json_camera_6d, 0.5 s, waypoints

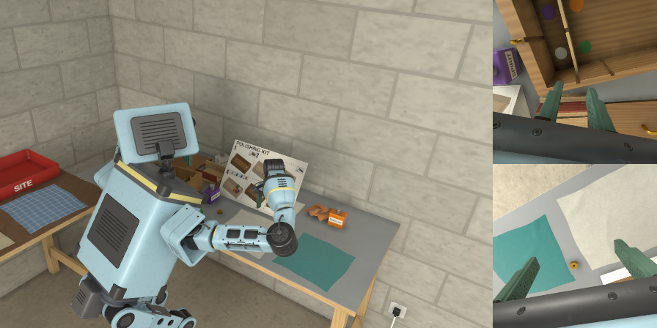R 96 196 1627, -5 88 48, -71 -37 60, 110. L -305 -12 2029, -6 88 48, -65 -40 65, 34. Base. Camera 1137, 6 -88 -48
{"right": {"position": [0.096, 0.196, 1.627], "rotation": [-0.706, 0.307, -0.638, -0.706, -0.369, 0.604], "gripper": 0.110}, "left": {"position": [-0.305, -0.012, 2.029], "rotation": [-0.757, 0.269, -0.596, -0.651, -0.397, 0.647], "gripper": 0.034}, "base": [0.000, 0.000, 0.000]}

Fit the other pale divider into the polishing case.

{"right": {"position": [0.096, 0.196, 1.627], "rotation": [-0.706, 0.307, -0.638, -0.706, -0.370, 0.604], "gripper": 0.110}, "left": {"position": [-0.240, -0.032, 2.099], "rotation": [-0.994, -0.008, -0.113, -0.095, -0.479, 0.873], "gripper": 0.034}, "base": [0.000, 0.000, 0.000]}
